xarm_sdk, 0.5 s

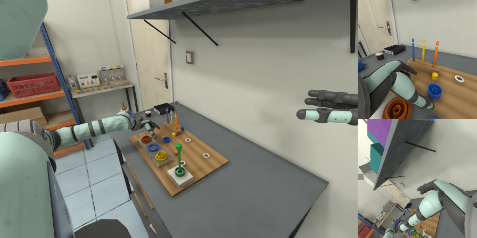R 424 -160 452, -16 99 -5, 99 15 -6, 81, tips 13 -10 103, 18 89 104, 3 90 105. L 506 451 74, 50 -50 -71, -71 -71 0, 52, tips 13 4 105, 13 -83 106, 6 -37 62. Base. Camera 147 -207 548, 54 69 -48, 78 -63 -3
right.set_servo_cartesian([424.4, -160.4, 451.9, -128.6, -85.6, 47.5])
right.set_gripper_position(850)
right.move_thumb(12.6, -10.3, 103.3)
right.move_index(17.8, 89.0, 104.3)
right.move_middle(3.4, 89.6, 105.3)
left.set_servo_cartesian([505.7, 450.8, 74.4, 179.9, -44.8, -44.9])
left.set_gripper_position(543)
left.move_thumb(12.6, 4.2, 104.5)
left.move_index(12.6, -82.8, 105.5)
left.move_middle(5.6, -37.0, 61.9)
base.move(0.0, 0.0, 0.0)

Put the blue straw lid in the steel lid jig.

right.set_servo_cartesian([423.7, -160.4, 452.1, -128.3, -85.6, 47.1])
left.set_servo_cartesian([506.5, 449.8, 74.8, 180.0, -44.7, -45.0])
left.set_gripper_position(537)
left.move_thumb(12.6, 4.1, 104.5)
left.move_middle(5.6, -37.0, 61.4)
base.move(0.1, -0.2, 0.0)
